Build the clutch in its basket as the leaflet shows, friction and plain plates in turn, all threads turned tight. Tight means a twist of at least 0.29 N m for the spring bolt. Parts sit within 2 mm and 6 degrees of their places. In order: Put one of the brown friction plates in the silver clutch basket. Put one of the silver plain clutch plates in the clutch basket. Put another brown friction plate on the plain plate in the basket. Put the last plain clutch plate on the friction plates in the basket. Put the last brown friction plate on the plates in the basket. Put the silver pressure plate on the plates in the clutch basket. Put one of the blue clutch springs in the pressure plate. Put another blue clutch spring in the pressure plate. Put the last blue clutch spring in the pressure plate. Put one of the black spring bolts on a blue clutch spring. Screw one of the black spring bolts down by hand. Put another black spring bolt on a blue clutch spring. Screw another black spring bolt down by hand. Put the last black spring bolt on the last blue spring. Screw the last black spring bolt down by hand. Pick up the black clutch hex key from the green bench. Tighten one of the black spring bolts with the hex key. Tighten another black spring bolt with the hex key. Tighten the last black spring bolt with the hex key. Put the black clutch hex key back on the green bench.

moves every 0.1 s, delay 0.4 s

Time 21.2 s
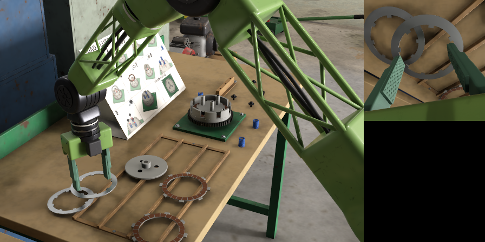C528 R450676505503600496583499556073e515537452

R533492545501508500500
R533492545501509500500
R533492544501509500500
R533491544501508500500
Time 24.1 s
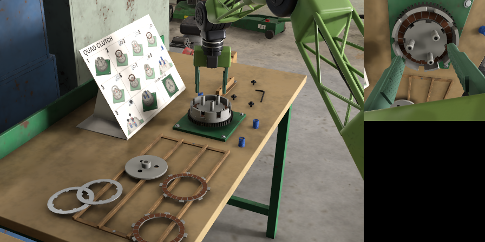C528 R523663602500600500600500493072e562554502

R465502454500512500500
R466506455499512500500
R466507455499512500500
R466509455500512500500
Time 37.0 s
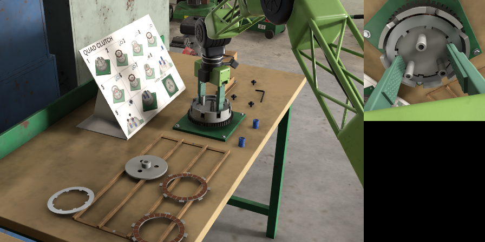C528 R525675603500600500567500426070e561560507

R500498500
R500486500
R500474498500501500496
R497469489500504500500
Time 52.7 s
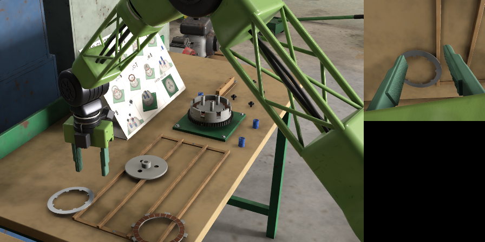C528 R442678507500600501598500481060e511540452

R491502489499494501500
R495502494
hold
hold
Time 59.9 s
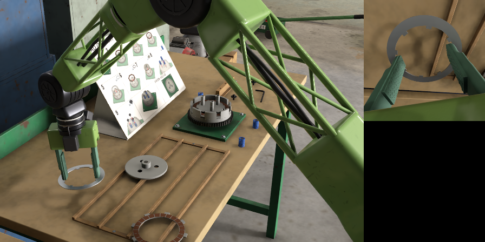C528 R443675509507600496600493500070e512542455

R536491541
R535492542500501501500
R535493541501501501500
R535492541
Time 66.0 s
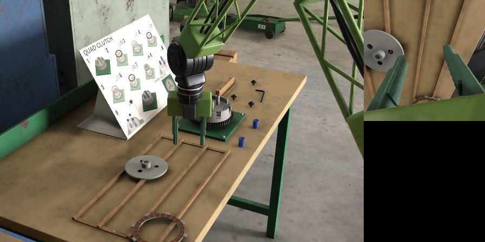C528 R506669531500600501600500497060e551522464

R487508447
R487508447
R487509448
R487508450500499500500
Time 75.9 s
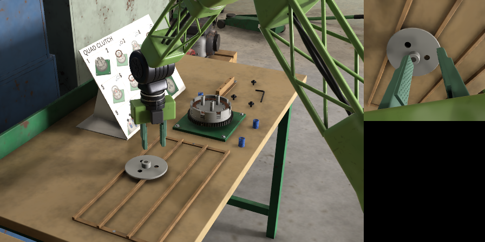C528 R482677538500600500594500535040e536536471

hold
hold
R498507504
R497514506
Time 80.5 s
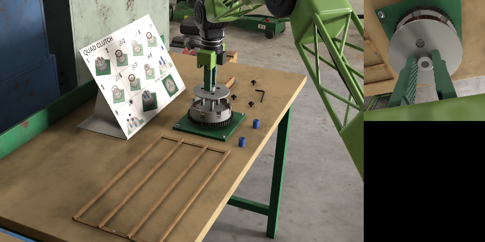C528 R524662604500600500543500590024e562556504

R500509500
R500510500
R500510500
R500509500
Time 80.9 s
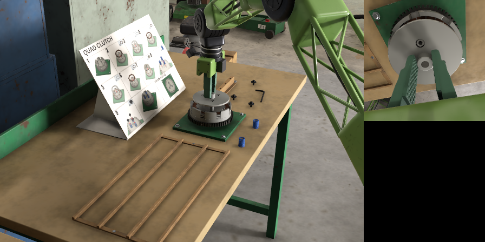C528 R524669604500600500544500590024e561558506

R500507500
R500505500
hold
hold
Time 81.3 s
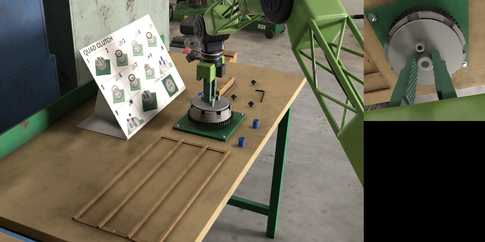C528 R524673604500600500544500590024e561560507

hold
hold
R500501500500500500510
hold
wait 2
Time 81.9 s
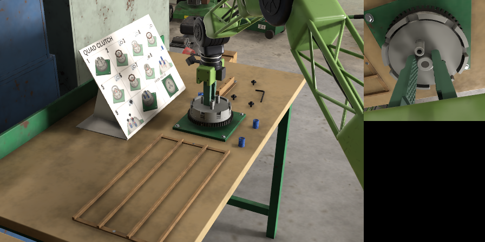C528 R524675604500600500544500590024e561560507

R500493500
R500481500
R503472496
R507470488
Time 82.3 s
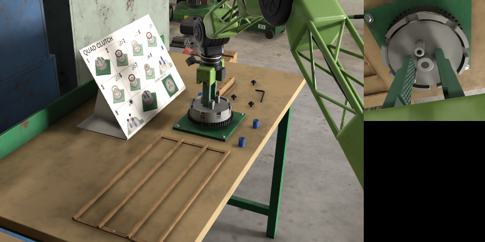C528 R524675604500600500544500590034e561561507

R514476478500500500497
R521487467500500500497
R525498461
R526503459
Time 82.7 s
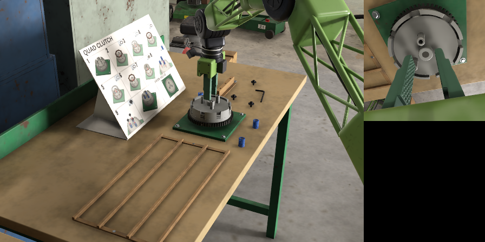C528 R525665602500600500544500590034e563554503

R525509460
R524517463
R521524468
R518527473
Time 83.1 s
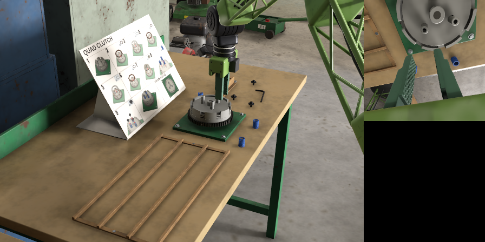C528 R533662589500600501544500590031e567543495

R514524479
R510519485
R506512490
hold
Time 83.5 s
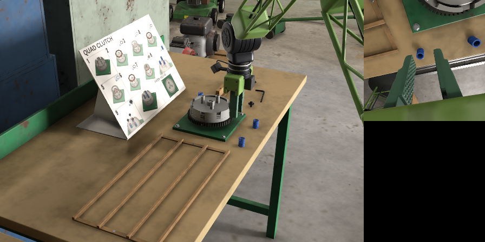C528 R544672572500600501544500590031e572534489

R500501499
hold
hold
R500509500
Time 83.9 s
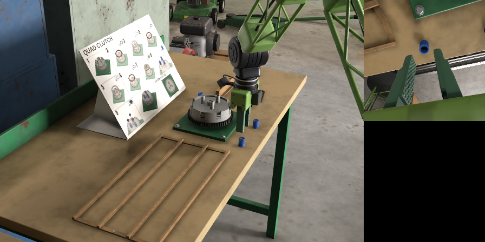C528 R547678567500600500544500590031e573534489

R500517500
R500521500
R500518500
R500514500
R500510500
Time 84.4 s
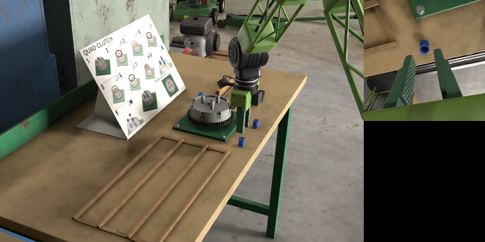C528 R547680567500600500544500590031e572536490

R500505500
hold
hold
R500500500500500500481
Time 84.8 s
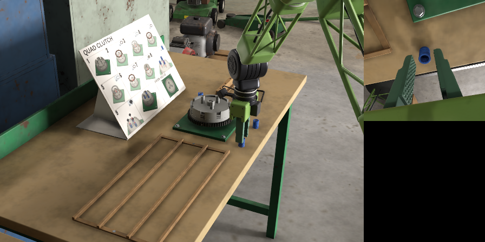C528 R546687568500600500544500590031e572538493

hold
hold
hold
hold
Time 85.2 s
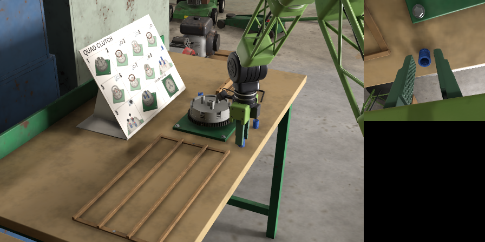C528 R546688568500600500544500590031e571539494

hold
R500500500500500500494
hold
hold
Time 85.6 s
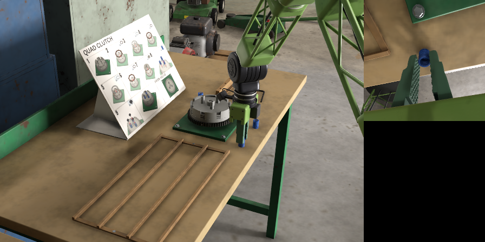C528 R546688568500600500544500590018e571539494

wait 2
R500487500
R499473501
R494461507
R488460515
R483462523
R479466530
R474476536
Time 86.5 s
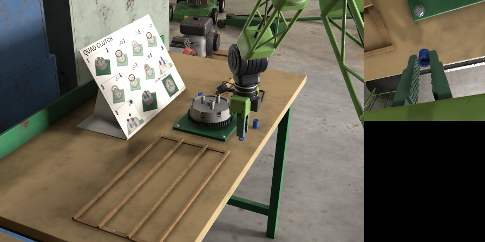C528 R546678569500600500544500590018e572535490

R471485539
R469494541
R469499541
R472501539
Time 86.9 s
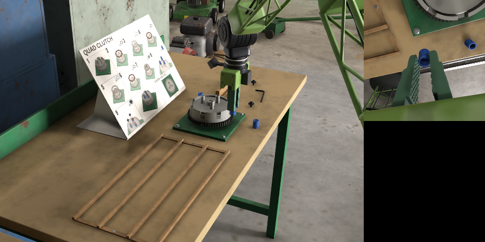C528 R537664581500600500544500590018e570537490

R476501534
R481501526
R486502518
R493501510
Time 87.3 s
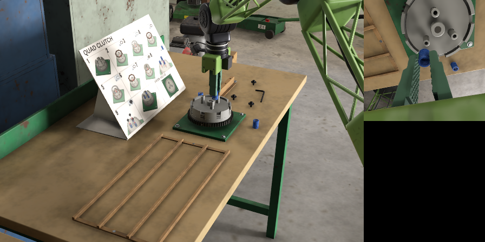C528 R524662598500600499544500590018e562550500

hold
hold
hold
R500507500
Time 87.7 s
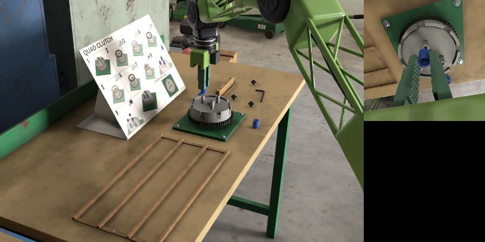C528 R518662606500600500544500590018e559559505

R500512500
R500514500
R500512500
R500511500
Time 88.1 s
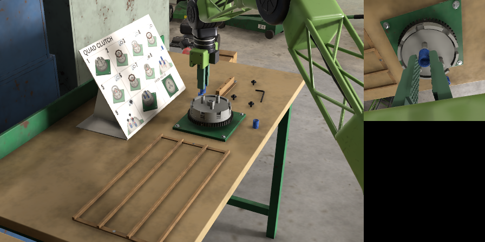C528 R518663606500600500544500590018e559560506

R500511500
R500509500
R500508500
hold
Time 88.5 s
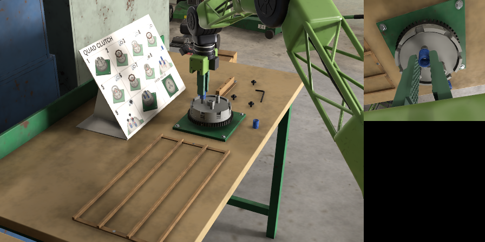C528 R518669606500600500544500590018e558562507

R500501500
hold
hold
R500500500500500500510
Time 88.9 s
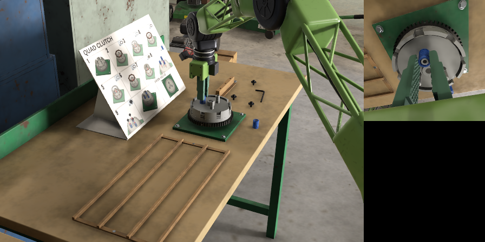C528 R518672606500600500544500590018e558563508

hold
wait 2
R500493500
R500479500
R500464500500500500504
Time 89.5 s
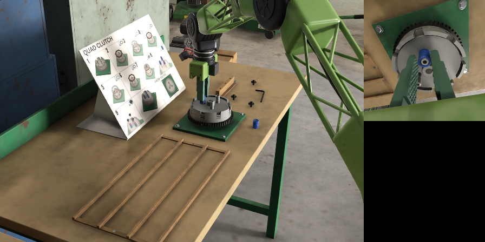C528 R518672606500600500544500590028e558563508

R500456500
R500459500
R500466500
R500478500
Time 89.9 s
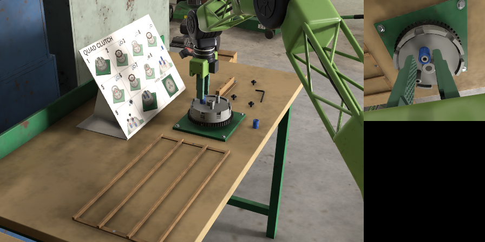C528 R518668606500600500544500590028e558561507

R500491500
hold
hold
hold
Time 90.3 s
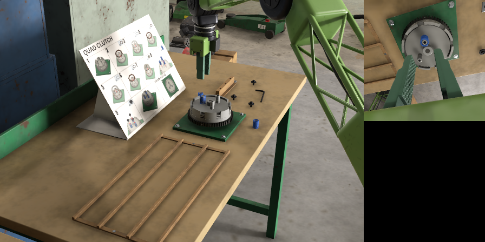C528 R518651606500600500544500590032e560556503

B501499500
B504493498
B509482494
B516469490
B522458487
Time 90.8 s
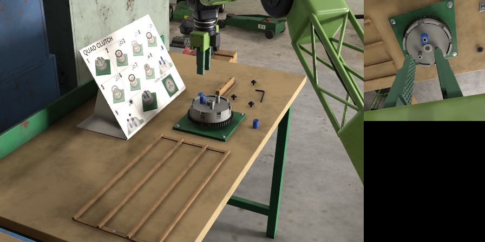C528 R518648606500600500544500590032e560555503

B527451485
B530447483
B530446482
B529450483
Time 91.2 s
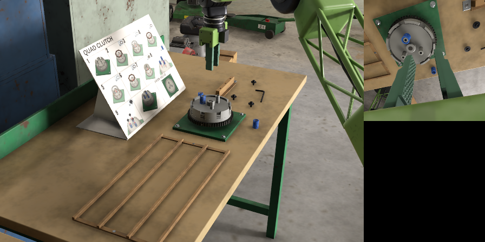C528 R528648618500600500545500589032e566555511

B527457485
B522465489
B515476492
B508489496
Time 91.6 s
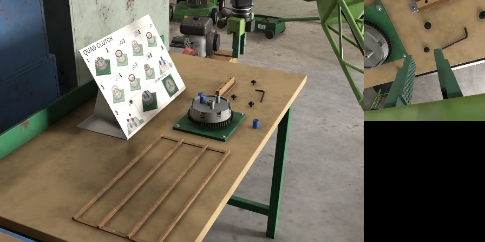C528 R555648649500600500551500586032e588555542

hold
hold
hold
hold
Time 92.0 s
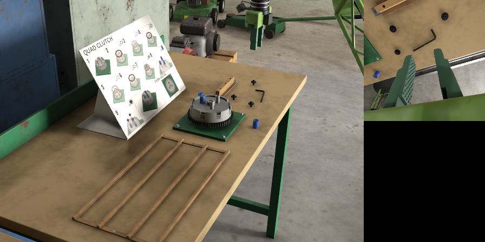C528 R567649663500600500553500585032e598555556

hold
R499506485
R498513470
R497516458
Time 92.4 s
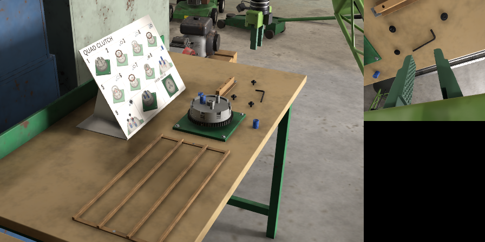C528 R567649662500600500553500585032e597555555

R497519455
R497520452
R497519452
R496520452
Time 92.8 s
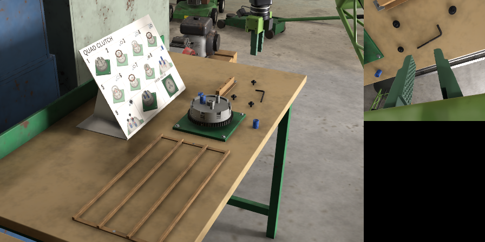C528 R566653652500600500553500585032e597547549

R496520452
R496520452
R497520453
R496520454
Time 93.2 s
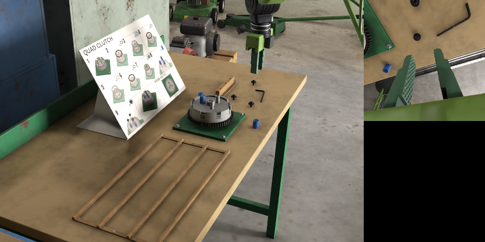C528 R564662631500600501553500585032e595537539

R497519456
R498516463
R498512470
R498508479
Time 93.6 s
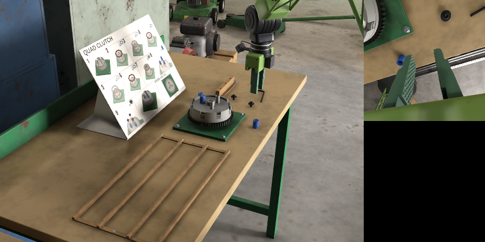C528 R562670614500600501553500585032e594531533

R499506486
R500504493
hold
hold
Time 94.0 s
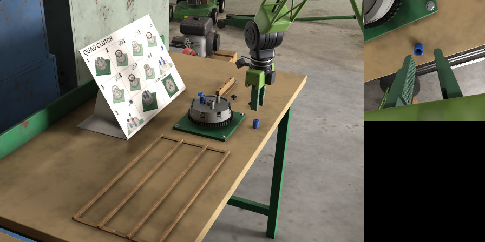C528 R561677598500600501553500585032e591527527

hold
R500508500
R500517500
R500521500
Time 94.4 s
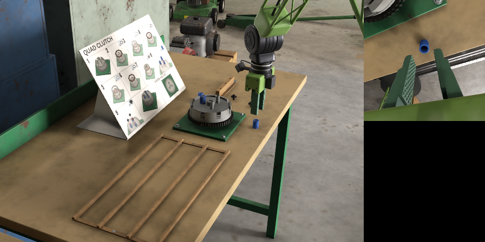C528 R561678596500600500553500585032e591527527

R500518500
R500514500
R499510500
R500505500
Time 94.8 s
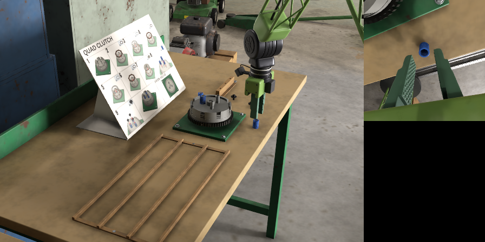C528 R561682596500600500553500585032e590529528

hold
hold
R500500500500500500480
hold
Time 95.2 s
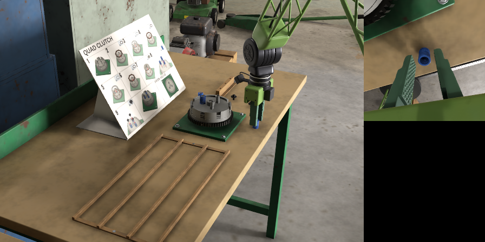C528 R561688596500600500553500585032e588532532

hold
hold
hold
hold
hold
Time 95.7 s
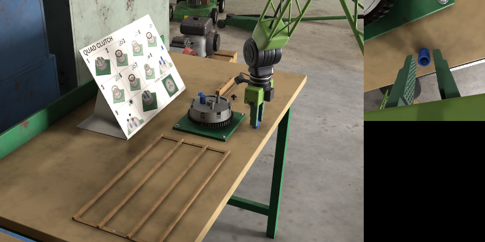C528 R561688596500600500553500585023e588532532

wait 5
R500485499
R500469499
R500454499
R496451501
R483456500
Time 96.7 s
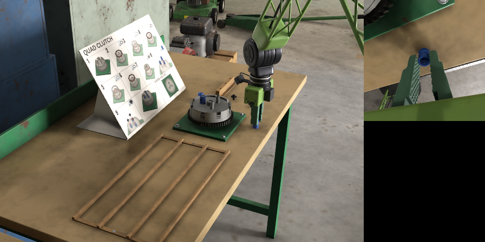C528 R561688596500600500553500585018e589531531

R467467499
R453484499
R447494500
R447500500
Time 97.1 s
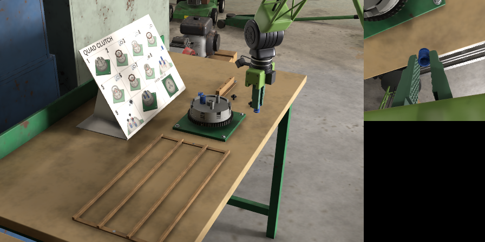C528 R560668596500600500553500585018e591522521

R453501499
R464500499
R475500500
R488500500
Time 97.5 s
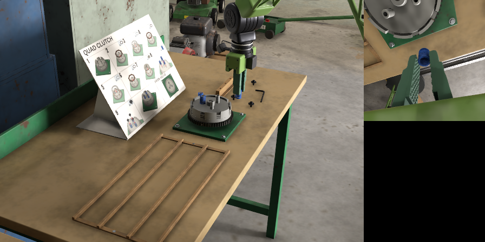C528 R540662596500600500553500585018e580524519

hold
R500500500
hold
R500501500
